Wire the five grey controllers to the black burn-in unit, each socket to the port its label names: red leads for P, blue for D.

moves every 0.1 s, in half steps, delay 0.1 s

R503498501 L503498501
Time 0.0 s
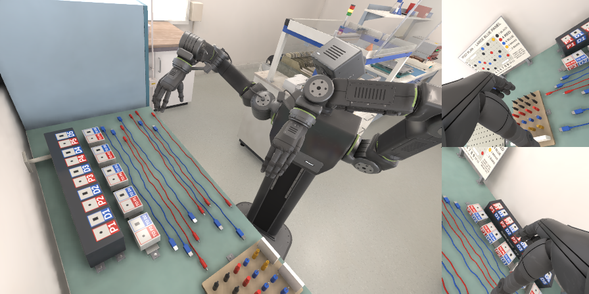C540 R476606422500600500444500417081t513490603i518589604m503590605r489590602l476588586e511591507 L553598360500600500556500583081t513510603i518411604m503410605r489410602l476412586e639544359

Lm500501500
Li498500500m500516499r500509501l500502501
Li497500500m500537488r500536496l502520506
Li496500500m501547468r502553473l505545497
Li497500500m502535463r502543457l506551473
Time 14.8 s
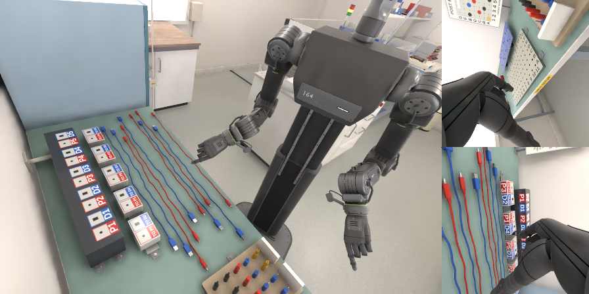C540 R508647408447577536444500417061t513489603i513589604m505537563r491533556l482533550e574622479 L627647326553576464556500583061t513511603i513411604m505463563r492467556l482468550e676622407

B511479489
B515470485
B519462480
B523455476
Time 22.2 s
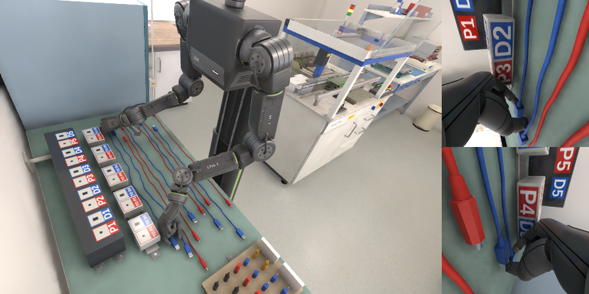C540 R396683470453567557422500437004t512527603i513552604m505537559r492533552l482534547e487626506 L494683343546567442578500562012t512478604i513443605m505463562r492466556l482468550e558626409

Rm501500500r500501500l500499500 Lt501499500
Rt501501500i500498500m500500501r500501501l500500501 Lt501493499i501506499m500500499r500500498
Rt501506499i501493499l500500501 Lt502487497i502512497m500500497l501500498
Rt501509498i501490498m500500498r500501498l500501499 Lt502485496i502514496r500500497
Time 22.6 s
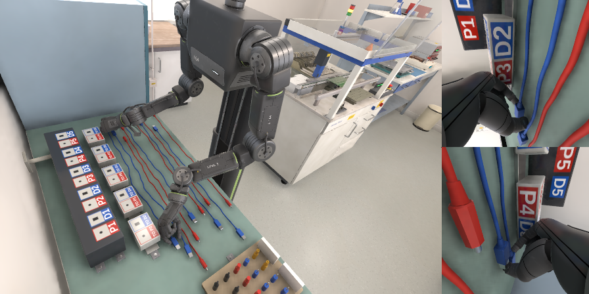C540 R396683470454567558422500437008t512525604i513554605m506537558r492534552l482533547e487626505 L494683343546567442578500562010t512477604i513445605m505463562r492466556l482468550e558626409

R501500502t501506498i501493498 Lt501488496i501512496m500500497l501500498
Rt500505499i500495499l500501498 Lm500500497r500500498l501500498
Rm500500498r500500498 Lt501491497i501509497r500500498l500500498
Rt501505499r500501498l500500498 L501500502t501496499i501504499m500500497r500500498l500500498
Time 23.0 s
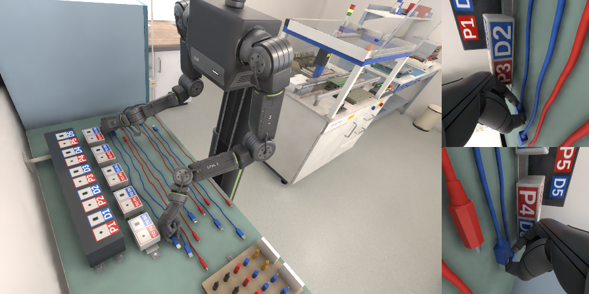C540 R396683470453567558422500437004t512527604i513551605m506537556r492535550l482534545e487626506 L494683343546567442578500562003t513471603i513449604m505463558r492466552l483467547e558626409

Rt501506499m500501498 Lt501498500i501503500r500500498l500500498
Lm500500498r500500498l500499499
Lt501496499m500499498l500499499
Ri501493498 Lt501493498i501505498r500499498
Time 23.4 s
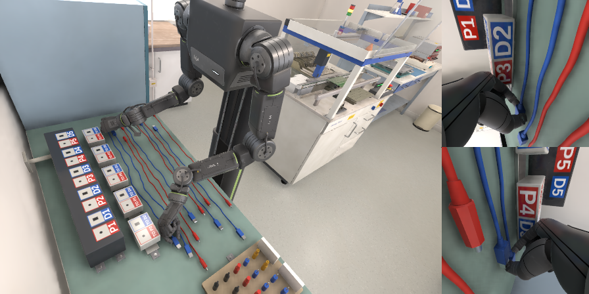C540 R396683470453567558422500437004t512528604i513551605m506538554r492536548l482534544e487626506 L494683343546567442578500562004t513473604i513448605m505463555r492467550l482467545e558626409

R501498502 L501500502t501491497i501508497l500499499
R504488502499500498500e501498512 L504488507501500502500t501490497i501510497m500500499e515496490
R509478503496500498500e500496524 L510476515505500504500t501489496i501511496r499499499l500499499e532492483
R518470505490500492500e498492544 L520462533511500509500t501494498i501506498e550488493
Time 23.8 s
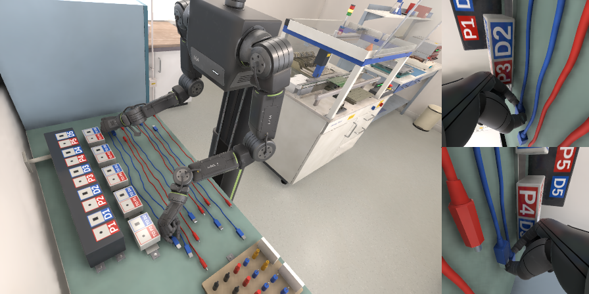C540 R396682470454568557422500437005t513527604i513551605m506538554r492536548l482534544e487626507 L494682344546567442578500562004t513472603i513449604m505462553r492466548l482466544e560625408

R528466505482500488500e494488559 L527458551519500514500t500497499i500503499
R533466502476500482500e490484567 L534456569528502520500i501503499r500499499
R535466495470498477500e491484562 L535456580534502523500t501494499i501505499
R530466484465498473500t501509498i501492498e490486550 L531460585538500528500t501492498i501507498
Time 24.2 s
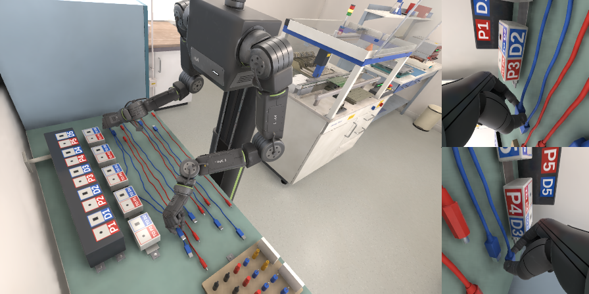C540 R400678470457574552422499437005t513527604i513551605m506538554r492536548l482534544e486624514 L497677350541575448579500562004t513472603i513448604m505462553r491465548l482465543e567624409

R525466473460500469500t501510497i502491497r500500499l500501500e487488538 L522464584541500528500t501491497i501509497
R516462463457500469500t501512496i502489496m500500499l500501499e479492526 L512468576542500530500t501490496i502511496
R511460456458500466500t501510497i502491497 L502470568542500530500t501489496i502512496
R504458449459500467500t500506498i500494498 L491470562542500530500
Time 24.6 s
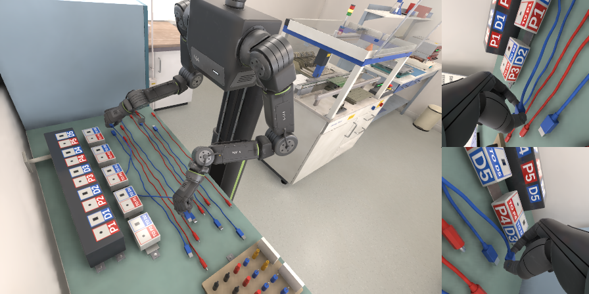C540 R404674466470588536422499437004t512528604i514551605m506538554r492536548l481535543e484622520 L501672364529589465579499561003t513472603i513449604m505462553r492464547l482465543e578619414

R498456443459500467500t501508498i501492498 L482470556540500531500t501488496i502513496
R492454438457502469500t501510497i501491497 L472472548540500531500t501490497i502511497
R490454435456502467500t501507498i501494498 L463474542540500531500t501488496i502512496
R486454430456500467500t501506498l501500501 L453476534540500531500t501489497i501510496
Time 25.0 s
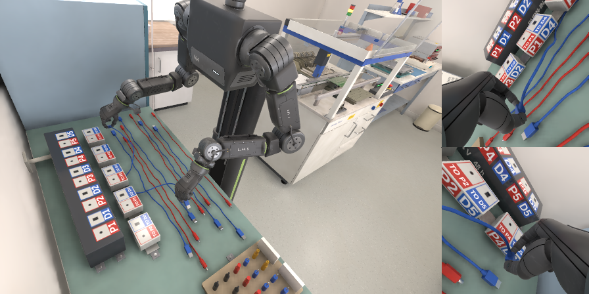C540 R405666456488599512421498438004t512528604i513551605m506538553r492536547l481535543e477623520 L497667374511599488579499561003t513472603i514449605m505462553r492464547l482465543e583616414

R484452426456500467500m500500501 L444478528543500531500t501494499i500506498
R482452423458500466500t501507498i501493498 L433478519543500531500t501495499i500505499
R481452421459500467500t501509497i501491497 L424478512541500533500t501493498i501506498
R479454418457500469500t502511497i502490497m500500499 L414478505540498531500t501491497i501508497
